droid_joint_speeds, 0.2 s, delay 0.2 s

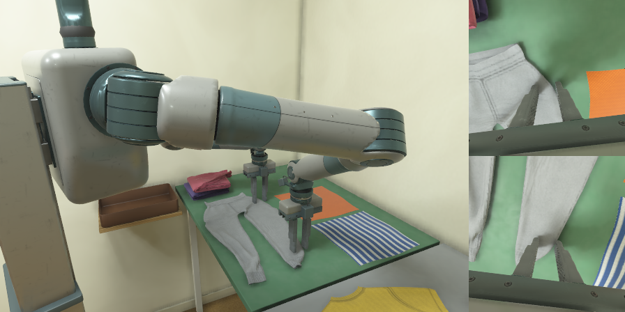R joints 80 33 -117 99 74 -60 -2, 555 -186 805, 0 -1 -100, 97 -26 0, 34. L joints 55 18 -63 63 54 -86 113, 700 153 794, 0 0 -100, 96 -27 -1, 36. Torso joints 810. Base. Camera -128 -736 1414, 58 74 -33, 78 -63 -3

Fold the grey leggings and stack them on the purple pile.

[-0.02, -0.01, 0.00, -0.03, -0.01, 0.01, 0.00, 0.74, 0.00, 0.04, 0.03, 0.10, 0.02, -0.02, 0.02, 0.74, -0.001, 0.000, 0.000, 0.00]
